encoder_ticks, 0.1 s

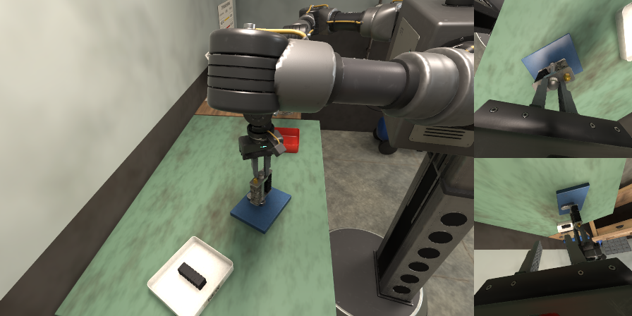R joints 86 35 -91 125 -39 -17 98, 471 -11 236, 23 73 -64, -95 30 0, 45. L joints 105 31 -115 123 -69 2 121, 439 215 157, 0 0 -100, 85 53 0, 21. Torso joints 764. Camera 299 743 640, 29 -73 -62, -94 -32 -7
3028,2450,1010,3474,1600,1860,3162,45,3242,2405,745,3448,1263,2067,3430,21,764

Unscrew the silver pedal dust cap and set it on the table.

3028,2449,1009,3474,1600,1859,3163,45,3243,2406,745,3450,1262,2068,3430,36,765
